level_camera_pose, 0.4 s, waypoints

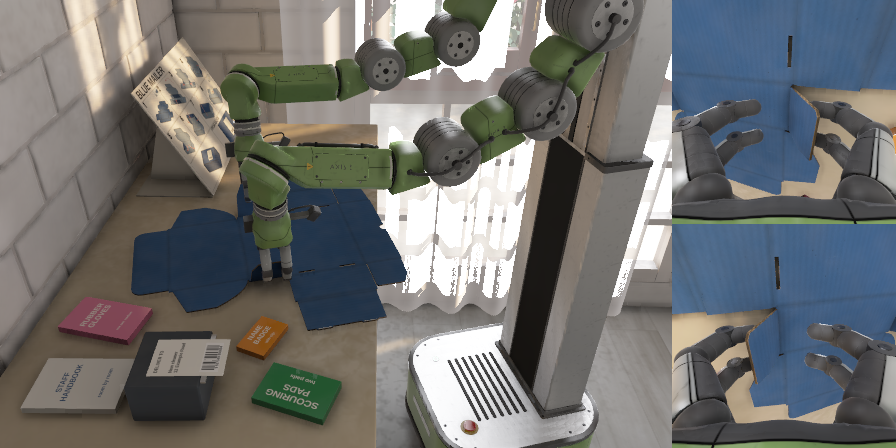R -194 710 1189, 6 96 -27, 22 -28 -94, 47, tips 18 -32 130, 18 31 130, -18 31 130, -18 -32 130. L -135 709 951, -7 96 27, 22 28 -94, 46, tips 18 31 130, 18 -31 130, -18 -31 130, -18 31 130. Base. Camera 754, -1 55 84, 100 2 0
R451677547506596473522472406047t500500500i500500500m500500500r500500500 L466677488493596527522528406046t500500500i500500500m500500500r500500500 B500500500

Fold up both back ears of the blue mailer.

R454674537506596473522472406046t500501501i500499500m500499500 L463677503494596527521528406045t500499500
